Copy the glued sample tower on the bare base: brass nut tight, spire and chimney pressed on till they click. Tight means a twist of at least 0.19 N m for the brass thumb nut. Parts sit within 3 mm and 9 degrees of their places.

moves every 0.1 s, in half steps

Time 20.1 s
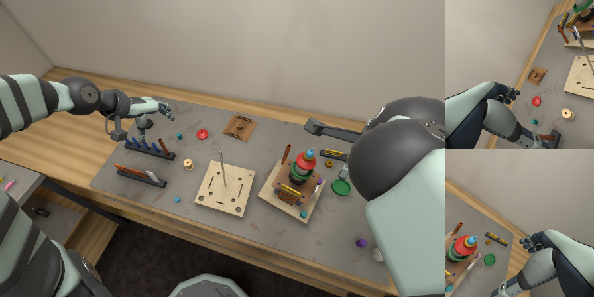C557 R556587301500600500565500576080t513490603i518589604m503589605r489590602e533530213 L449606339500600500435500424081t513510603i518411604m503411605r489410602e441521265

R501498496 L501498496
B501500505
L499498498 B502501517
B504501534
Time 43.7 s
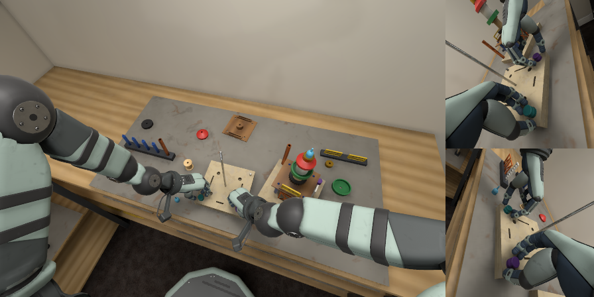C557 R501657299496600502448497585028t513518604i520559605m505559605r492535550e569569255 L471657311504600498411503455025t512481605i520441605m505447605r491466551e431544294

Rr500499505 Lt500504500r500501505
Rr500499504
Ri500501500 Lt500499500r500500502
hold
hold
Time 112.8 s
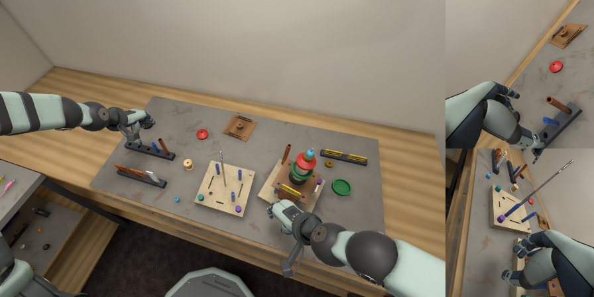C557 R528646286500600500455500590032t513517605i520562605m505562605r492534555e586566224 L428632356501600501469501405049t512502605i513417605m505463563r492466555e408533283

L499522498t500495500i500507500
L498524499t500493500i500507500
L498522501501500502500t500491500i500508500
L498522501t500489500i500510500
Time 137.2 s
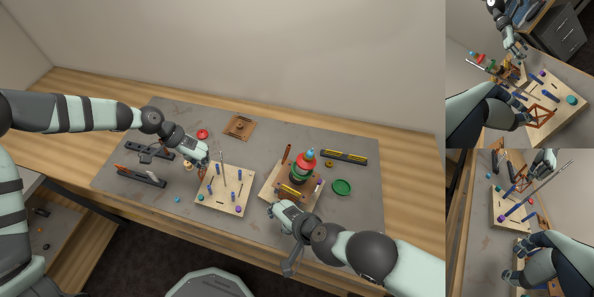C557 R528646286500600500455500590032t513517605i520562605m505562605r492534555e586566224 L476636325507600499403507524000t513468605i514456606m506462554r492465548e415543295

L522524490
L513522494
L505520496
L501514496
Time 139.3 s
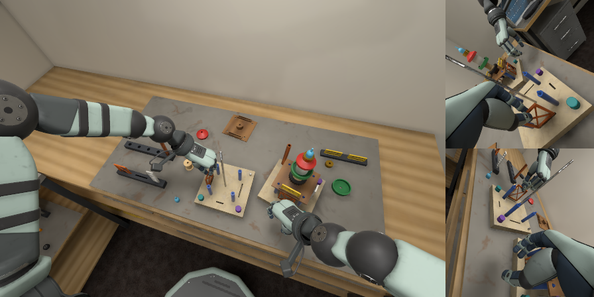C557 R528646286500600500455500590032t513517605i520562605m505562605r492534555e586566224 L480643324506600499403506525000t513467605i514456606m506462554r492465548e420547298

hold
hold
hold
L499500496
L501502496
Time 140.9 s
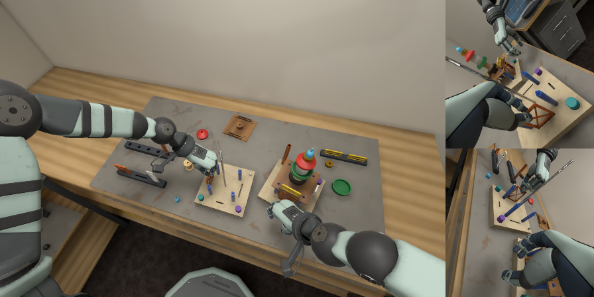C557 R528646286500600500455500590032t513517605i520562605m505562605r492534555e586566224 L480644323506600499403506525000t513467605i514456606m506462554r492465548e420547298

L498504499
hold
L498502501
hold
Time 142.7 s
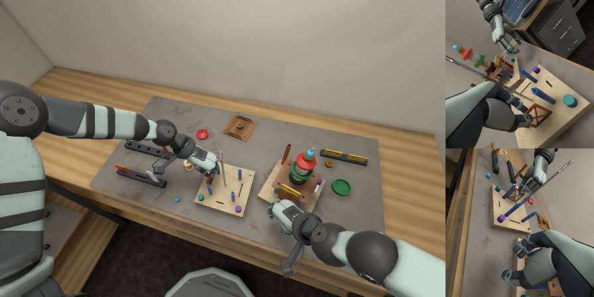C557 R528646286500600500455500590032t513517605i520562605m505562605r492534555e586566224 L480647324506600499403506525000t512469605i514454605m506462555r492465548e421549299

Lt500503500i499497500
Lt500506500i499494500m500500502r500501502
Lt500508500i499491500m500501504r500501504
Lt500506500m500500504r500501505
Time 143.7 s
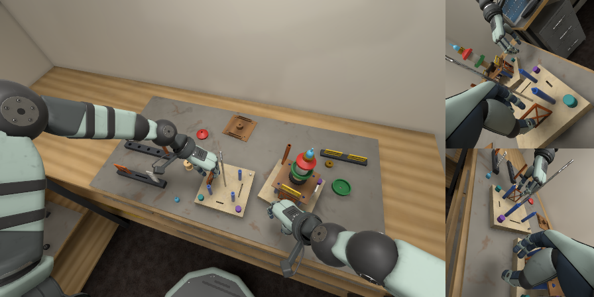C557 R528646286500600500455500590032t513517605i520562605m505562605r492534555e586566224 L480647324506600499403506525012t512477605i513444605m505463561r492466555e421549299

hold
L499496498
L498486499
L496472499
L490458501
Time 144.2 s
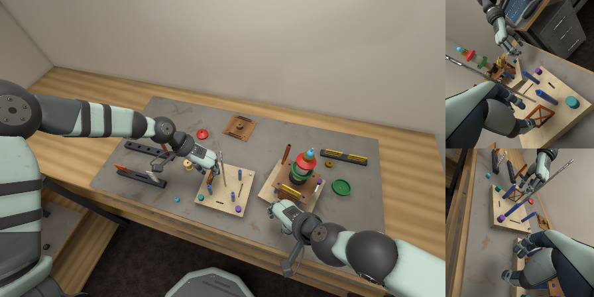C557 R528646286500600500455500590032t513517605i520562605m505562605r492534555e586566224 L480643324506600499403506525011t512477605i513444605m506463562r492466555e420547298

L484452501500498500500
L471456502498488501500
L458466506494476502500
L446474509492468500500
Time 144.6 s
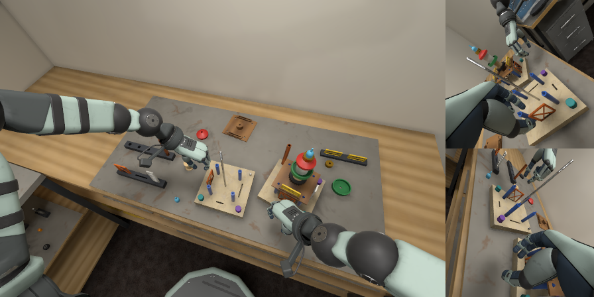C557 R528646286500600500455500590032t513517605i520562605m505562605r492534555e586566224 L473635325505600497401506513011t512477605i513444605m506463562r492466555e414542293

L441480511490464501500i500499500
L438482509490464503500
L438482509490464503500t500501500
L438482509492464502500
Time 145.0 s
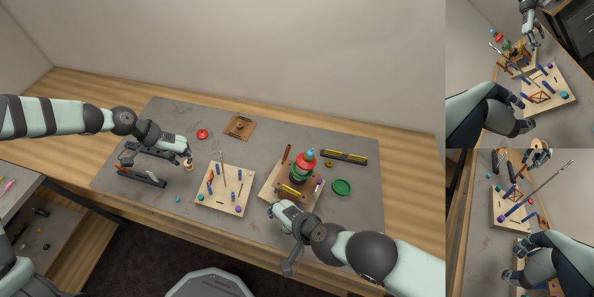C557 R528646286500600500455500590032t513517605i520562605m505562605r492534555e586566224 L460631327506599491401504486012t512478605i513443605m506463562r492466555e404538288

L438482509492464500500
L436486508490464501500
L437490505490466501500t500501500i500499500
L437494505490466501500e457500475
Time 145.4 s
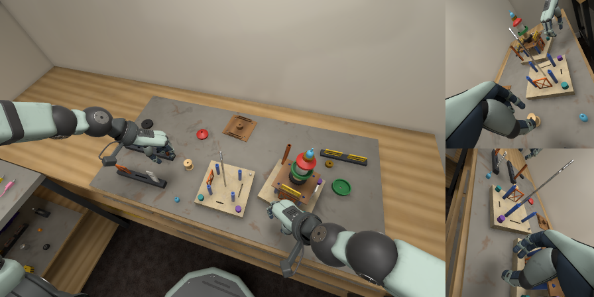C557 R528646286500600500455500590032t513517605i520562605m505562605r492534555e586566224 L447629329508599486408502461013t512479605i513443605m506463562r492466555e396536282

L436498508491464498500
L434500508493464496500
L433502506492464494500
L435506504493466491500
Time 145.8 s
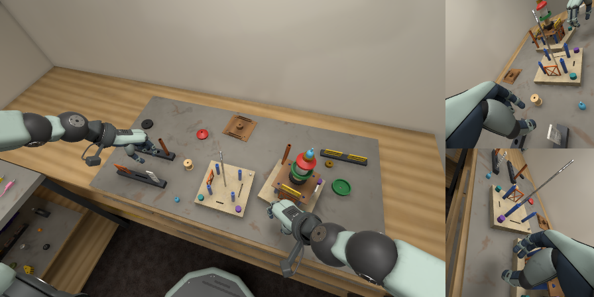C557 R528646286500600500455500590032t513517605i520562605m505562605r492534555e586566224 L434629331516597483421502439014t512479605i513442605m506463562r492466555e386537277

L434512502493466490500
L433516505493464490500e474510489
L433514506491464492500e496502499
L434514508491466492500e505498505
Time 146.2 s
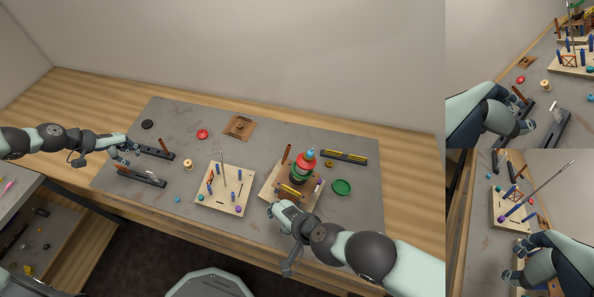C557 R528646286500600500455500590032t513517605i520562605m505562605r492534555e586566224 L420632333527595483440503420014t512479605i513442605m506463562r492466555e380539274

L436516508493466491500e505504509
L433518506493466491500e504506513
L433516506493466491500e504508515
L443520506494470493500e502512520
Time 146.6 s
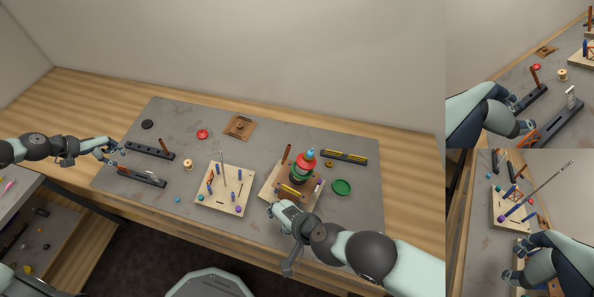C557 R528646286500600500455500590032t513517605i520562605m505562605r492534555e586566224 L406636335537592486461502408014t512479605i513442605m506463562r492466555e380540276

L454526505494476493500e501518525
L468534503497486497500e499526532
L478542504e494532531
L488542501
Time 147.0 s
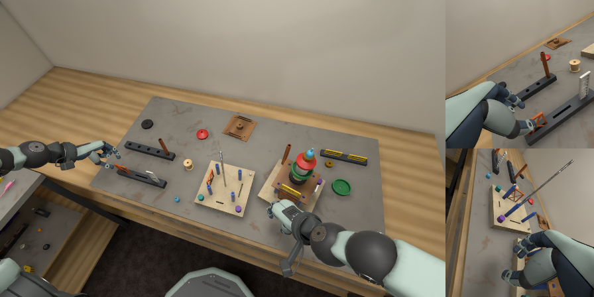C557 R528646286500600500455500590032t513517605i520562605m505562605r492534555e586566224 L400644336540591488469501405014t512479605i513442605m506463562r492466555e380544281

L494538500500500500500
L499528498
L502516499
L502508499
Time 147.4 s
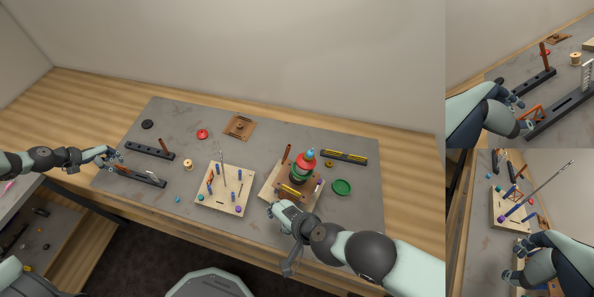C557 R528646286500600500455500590032t513517605i520562605m505562605r492534555e586566224 L400649336540591487469500405014t512479605i513442605m506463562r492466555e378549284

hold
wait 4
L503496497
hold
hold
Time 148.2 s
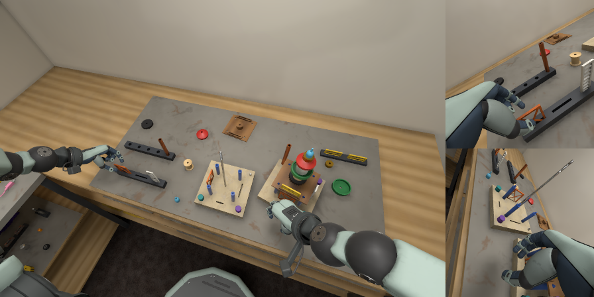C557 R528646286500600500455500590032t513517605i520562605m505562605r492534555e586566224 L400649336540591487469500405014t512479605i513442605m506463562r492466555e378549284

hold
Lt501495500i500504500
Lt500493500i500505500
Li500505500
Lt500494500i500505500
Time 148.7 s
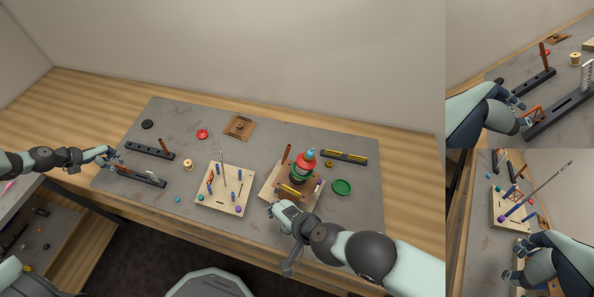C557 R528646286500600500455500590032t513517605i520562605m505562605r492534555e586566224 L400649336540591487469500405006t512474605i513447605m506463562r492466555e378549284

Lt500494500i500505500
Lt500494500i501506500
Lt500494500i501506500
Lt500494500i501506500
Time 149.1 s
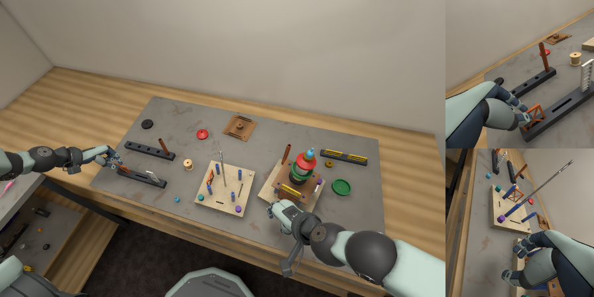C557 R528646286500600500455500590032t513517605i520562605m505562605r492534555e586566224 L400649336540591487469500405000t512467605i513452606m506463562r492466555e378549284

Lt500498499
Lt501494497i501506497m500501499
Lt501492496i501508496m500500497r500500497
Lt501491497
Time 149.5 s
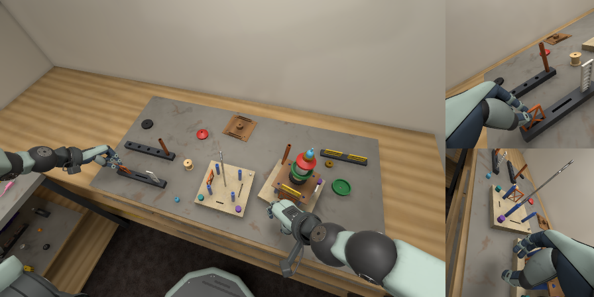C557 R528646286500600500455500590032t513517605i520562605m505562605r492534555e586566224 L400649336540591487469500405000t513467605i514454605m506463561r492466554e378549284

Lt500490497i501508497m500500497
L499496496m500500497r500500498
L499488496r500500498
L499480498
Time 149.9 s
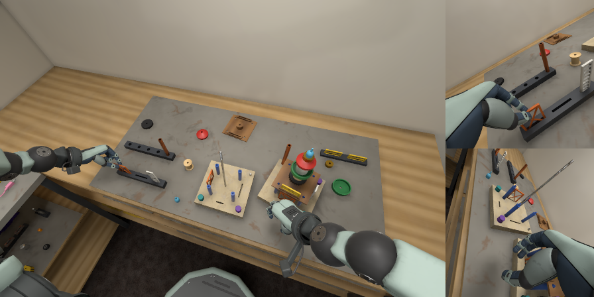C557 R528646286500600500455500590032t513517605i520562605m505562605r492534555e586566224 L400649336540591487469500405000t512465605i513453606m506463557r492466551e378549284

L501474498t501492497m500500497r500500498
L503468497
L506460498
L511448501r499499499e527466486
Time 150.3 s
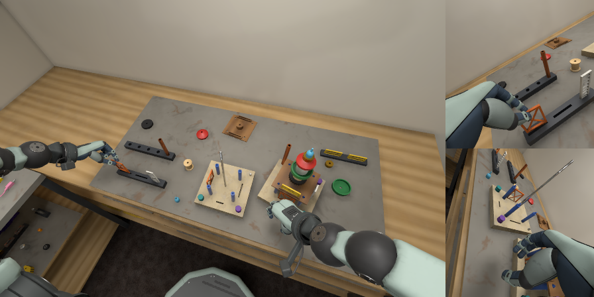C557 R528646286500600500455500590032t513517605i520562605m505562605r492534555e586566224 L400642336540591488469501405000t512466604i514454605m506463555r492466549e380544281

L518436503e545458489
L528432503500502500500e557458494
L536436502500506500500e560464498
L542448503500514500500e546476500
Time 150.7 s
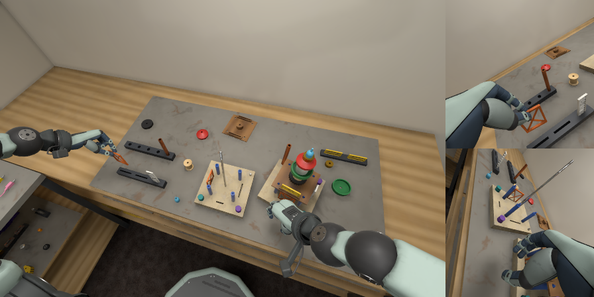C557 R528646286500600500455500590032t513517605i520562605m505562605r492534555e586566224 L405631337539591487468501405000t512466604i514454605m506463554r491465549e391536279

L548464499499526498500
L551476498499534498500
L556484499500536500500
L560486498500536500500
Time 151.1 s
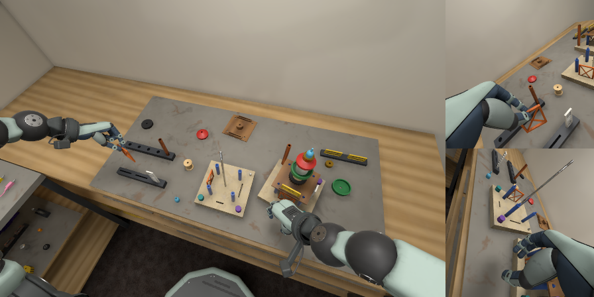C557 R528646286500600500455500590032t513517605i520562605m505562605r492534555e586566224 L416623337536591478448500415000t512466604i514454605m506463554r491465549e396534280

L562488497499536498500
L560488498500536500500
L558490498500536500500
L558492500500536500500
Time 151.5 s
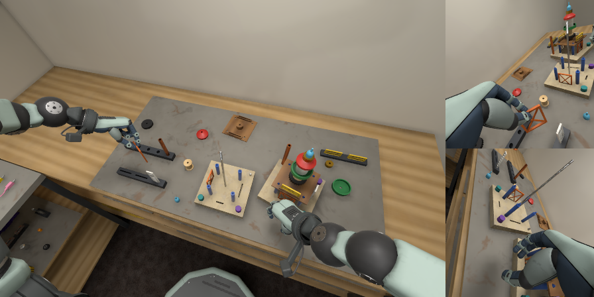C557 R528646286500600500455500590032t513517605i520562605m505562605r492534555e586566224 L429621337529591470427500431000t512466604i514454605m506463554r491465549e400536284

L561496502499536498500
L563496501499536498500
L562494499501536498500
L562496497501536498500
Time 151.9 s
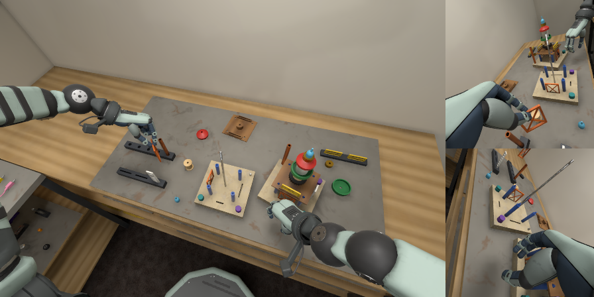C557 R528646287500600500455500590032t513517605i520562605m505562605r492534555e586566224 L442620337521591463412501453000t512466604i514454605m506463554r491465549e404540290

L562500497501536498500
L560504500499536498500
L559506502499536498500
L561506503501536498500
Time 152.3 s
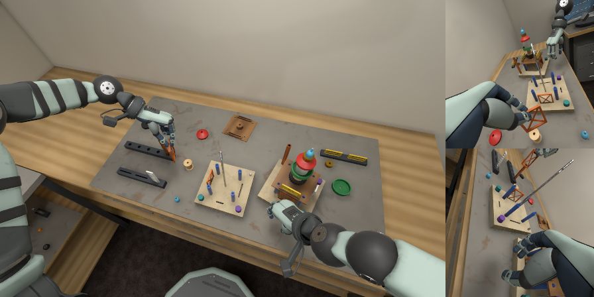C557 R528646286500600500455500590032t513517605i520562605m505562605r492534555e586566224 L453621337512590459403502475000t512466604i514454605m506463554r491465549e409547297

L565506500501536498500
L566506500501536498500t502492498r500499499
L564504498499536496500
L563502497499536496500
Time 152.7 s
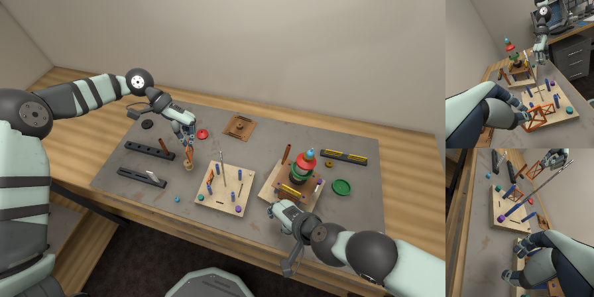C557 R528646286500600500455500590032t513517605i520562605m505562605r492534555e586566224 L466622337502590457400503501000t512466605i514454605m506463554r491464548e415558305

L561502495501536498500
L557500494501532498500
L542500494499524498500
L526498495499516498500
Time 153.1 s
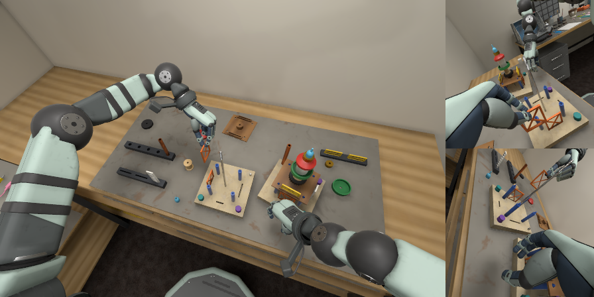C557 R528646286500600500455500590032t513517605i520562605m505562605r492534555e586566224 L479623337493590458404505527000t512466605i514454605m506463554r491464548e422572310

L509498495
hold
hold
hold
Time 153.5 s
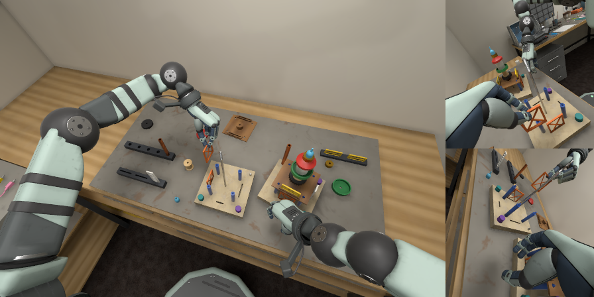C557 R528646286500600500455500590032t513517605i520562605m505562605r492534555e586566224 L481623337492590458405505530000t512466605i514454605m506463554r491464548e423574311

hold
hold
L497500497
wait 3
L518500489501498502500
L540500480
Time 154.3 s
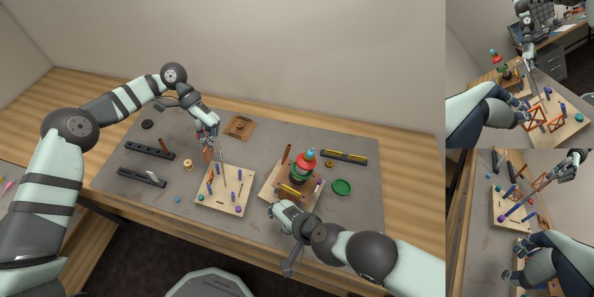C557 R528646286500600500455500590032t513517605i520562605m505562605r492534555e586566224 L482623336492590458404505529000t512466605i514454605m506463554r491464548e424573310

L559500473503496503500
L567500471503494503500
L571502472503494503500
L567504473501494504500
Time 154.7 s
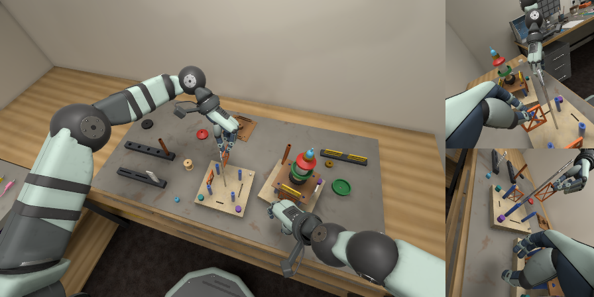C557 R528646286500600500455500590032t513517605i520562605m505562605r492534555e586566224 L495623331491591459403502526000t512466605i514454605m506463554r491464548e433570308

L557506467502494501500
L541504461
L525504457502498499500
L513506457
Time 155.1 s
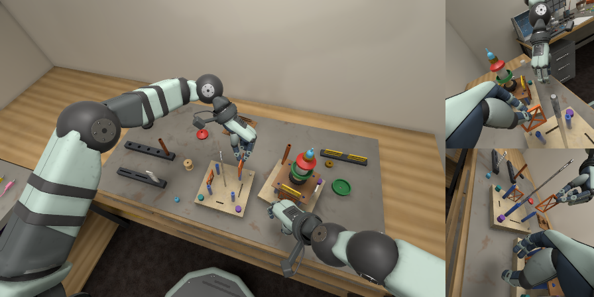C557 R528646286500600500455500590032t513517605i520562605m505562605r492534555e586566224 L505625324491591460403501523000t512466605i514454605m506463554r491464548e440564304

L505512459
L500516465
L497526476
L492536488
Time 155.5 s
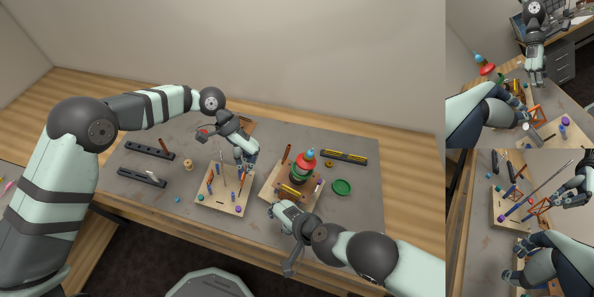C557 R528646286500600500455500590032t513517605i520562605m505562605r492534555e586566224 L506628317491591460403501523000t513466605i514454605m506463554r491464548e443559301

L492544494
L493544496
L493538496
L493530498500500500500
